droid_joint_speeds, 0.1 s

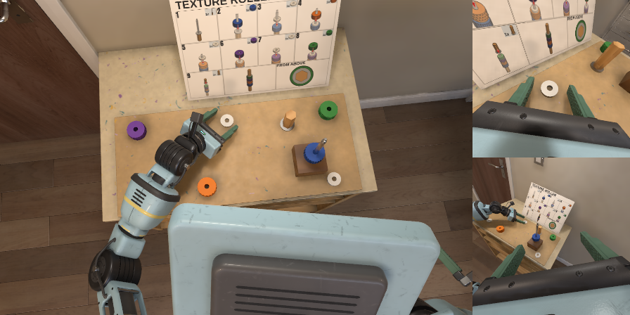R joints 140 121 -25 144 -53 79 3, 238 -360 406, 90 15 -42, 33 -85 41, 110. L joints 87 13 -56 80 -119 46 -13, 655 -70 42, 43 -74 -53, -87 -50 -1, 66. Torso joints 306. Base. Camera 312 7 1030, 23 -7 -97, -33 -95 0

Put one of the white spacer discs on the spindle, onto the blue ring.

[0.00, 0.00, -0.01, 0.00, 0.00, 0.00, 0.00, 0.00, -0.01, -0.12, -0.03, -0.21, 0.01, -0.10, -0.11, 0.40, 0.000, 0.000, 0.000, 0.00]
